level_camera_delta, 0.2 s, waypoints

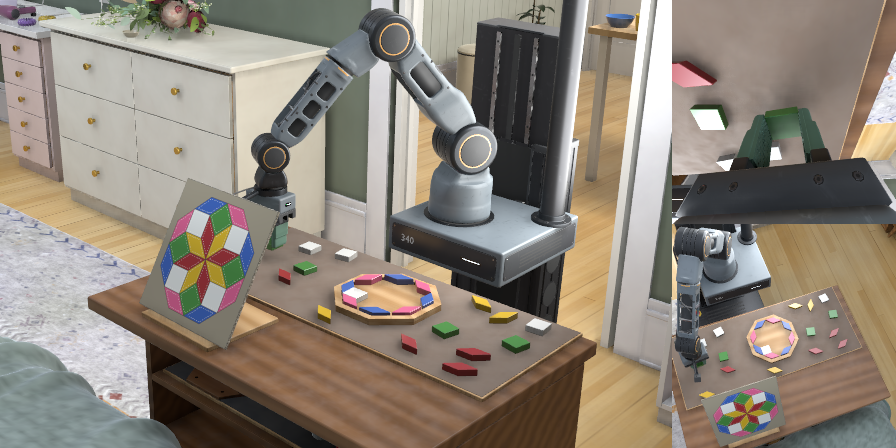R -129 804 1980, -1 100 0, -78 0 62, 35. Camera 861, 0 36 93, 100 -1 0

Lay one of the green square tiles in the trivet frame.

R531490473500487500494
